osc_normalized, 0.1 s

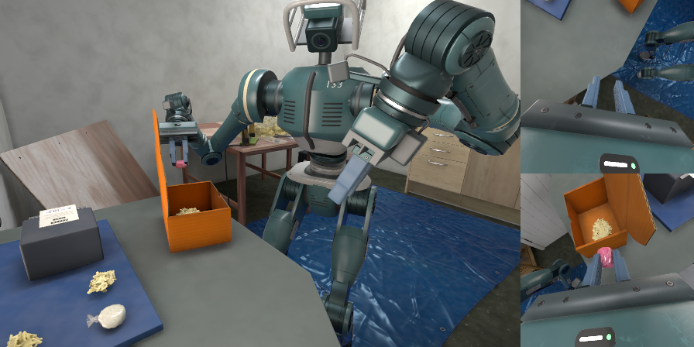R 362 -293 132, 52 49 -70, 68 -73 -1, 21. L 562 213 210, -6 -44 -90, -99 14 0, 26. Base. Camera 956 300 358, -83 -47 -31, -49 87 1

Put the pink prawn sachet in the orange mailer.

[0.054, 0.115, -0.010, 0.005, -0.008, 0.055, 0.63, 0.053, 0.119, 0.001, -0.007, 0.002, 0.042, 0.53, 0.000, 0.000, 0.000]
